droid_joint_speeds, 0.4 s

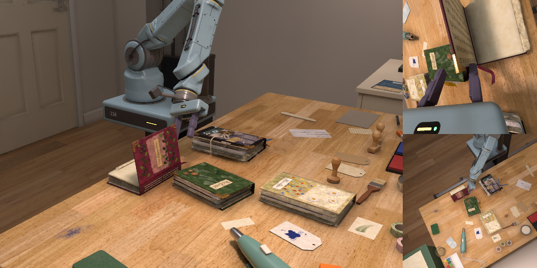R joints -86 45 -42 114 0 -5 -102, 445 423 101, 64 20 -74, -10 -93 -35, 45. Torso joints 448. Base. Camera 1320 1036 517, -80 -49 -36, -53 85 2

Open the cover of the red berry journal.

[-0.19, 0.32, -0.19, -0.49, -0.35, 0.75, -0.31, 0.38, 0.000, 0.000, 0.000, 0.000]
